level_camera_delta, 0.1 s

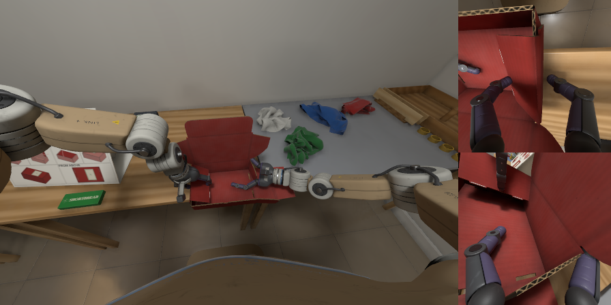R 31 536 341, -92 23 31, 19 -42 89, 99, tips 0 -58 146, 0 58 146. L -128 526 270, 12 98 18, -99 14 -10, 59, tips 0 29 145, 0 -46 145. Base. Head -7 51. Camera 1373, 0 77 63, 100 0 0

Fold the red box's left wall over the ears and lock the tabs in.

R500508500503501498504t500494499i500498501 L502503499499499503482t500500500i500524499 B500500500
